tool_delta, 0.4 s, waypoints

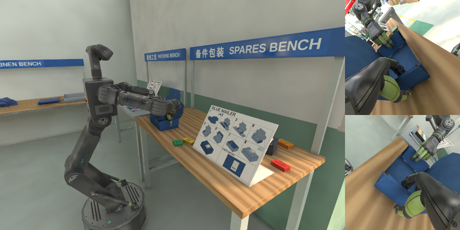R -45 488 1280, 3 99 9, -50 -6 86, 44, tips 15 18 124, 24 76 126, 7 76 125, -10 40 66, -21 39 60. L -164 489 1505, 9 99 -5, -42 9 90, 40, tips 15 -19 125, 24 -75 125, 6 -74 125, -10 -41 65, -21 -39 60. Base. Camera 543, -1 31 95, 100 3 0

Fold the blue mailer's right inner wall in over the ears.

R501499500500500500499t500500500i500498499m500500500r500500500l500500500 L501503518500504499494t500492500i500500500m500499500r500500501l500500500 B500500500
